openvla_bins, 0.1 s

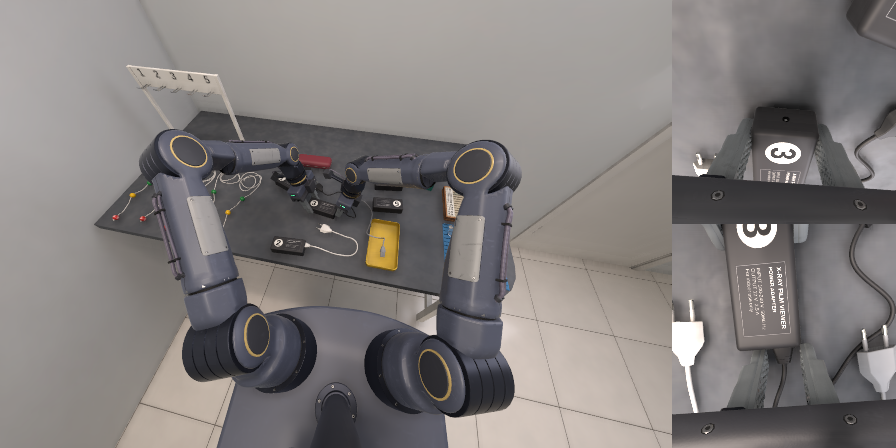R 16 -51 825, -24 45 86, 35 -78 51, 27. L -86 -73 841, 31 61 73, 35 -79 50, 50. Camera 688, 0 -54 -84

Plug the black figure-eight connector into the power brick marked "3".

131 129 127 128 128 128 74 126 127 129 128 128 128 92
